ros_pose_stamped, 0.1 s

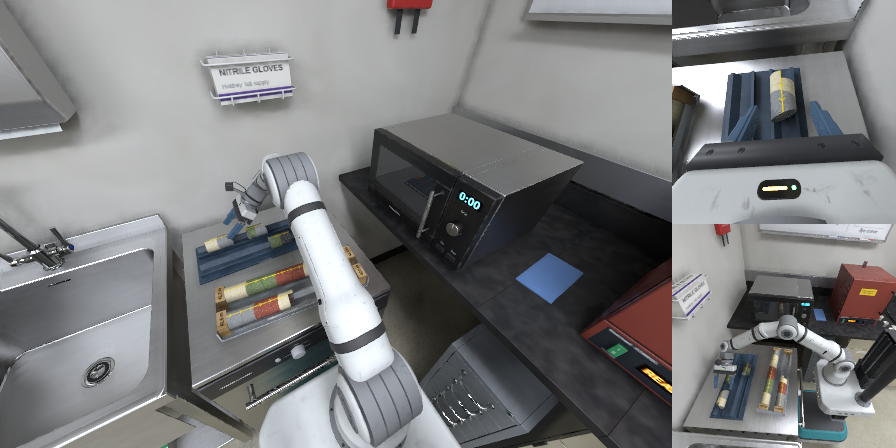R 728 160 85, 1 74 -67, 100 -1 1, 73. Base. Camera -2 111 673, 65 -35 -67, -47 -88 0
pose: {position: {x: 0.7281, y: 0.1596, z: 0.0850}, orientation: {x: -0.649, y: -0.645, z: -0.288, w: 0.282}}
gripper: {position: 0.0732}
base: {forward: 0.0000, left: 0.0000, turn_left: 0.000}

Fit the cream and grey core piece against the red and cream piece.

pose: {position: {x: 0.7275, y: 0.1645, z: 0.0797}, orientation: {x: -0.649, y: -0.645, z: -0.289, w: 0.282}}
base: {forward: -0.0001, left: 0.0000, turn_left: 0.000}
